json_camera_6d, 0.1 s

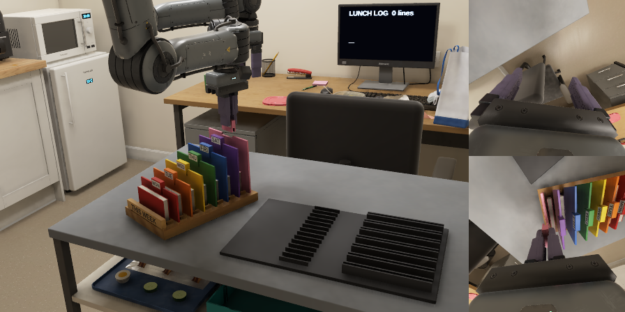R -14 -89 1256, 4 93 36, -76 26 -60, 11. L 44 -266 1573, 4 93 36, -42 -31 85, 94. Base. Camera 1410, -4 -93 -36
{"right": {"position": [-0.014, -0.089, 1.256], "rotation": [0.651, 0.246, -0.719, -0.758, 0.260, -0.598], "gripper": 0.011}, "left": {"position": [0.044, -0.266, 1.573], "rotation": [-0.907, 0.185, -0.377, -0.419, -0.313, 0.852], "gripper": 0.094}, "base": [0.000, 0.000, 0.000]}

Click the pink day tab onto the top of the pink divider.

{"right": {"position": [-0.015, -0.088, 1.257], "rotation": [0.652, 0.250, -0.716, -0.757, 0.263, -0.598], "gripper": 0.000}, "left": {"position": [0.044, -0.266, 1.573], "rotation": [-0.907, 0.185, -0.378, -0.419, -0.313, 0.853], "gripper": 0.094}, "base": [0.000, 0.000, 0.000]}
